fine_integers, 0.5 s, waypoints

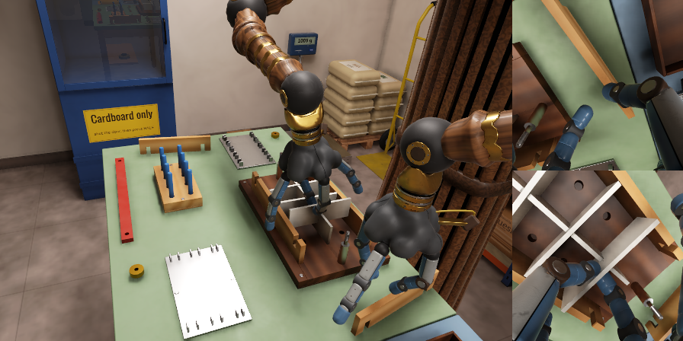R 435 127 944, -22 5 -98, -1 100 5, 0, tips 0 -9 177, 116 0 177, 0 10 178, -115 0 177. L 411 359 941, 0 -1 -100, -38 92 -1, 24, tips 0 22 178, 146 0 157, 0 -22 178, -144 0 159. Base. Camera 829 722 1475, -32 -78 -53, -94 35 5
43486,12738,94392,286,-29238,-779,0,0,-859,17727,11583,47,17698,-50,971,17776,-11498,19,17710,41077,35932,94075,6133,-30808,87,2404,0,2170,17841,14632,-26,15732,19,-2194,17840,-14401,15,15944,0,0,0

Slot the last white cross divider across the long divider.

43488,12898,93890,246,-29213,-424,0,0,2013,15557,11575,45,17705,-38,-3164,14164,-11503,18,17704,41085,35921,94072,6131,-30805,83,2362,0,2170,17837,14578,-27,15759,19,-2207,17839,-14564,15,15810,1,-8,0
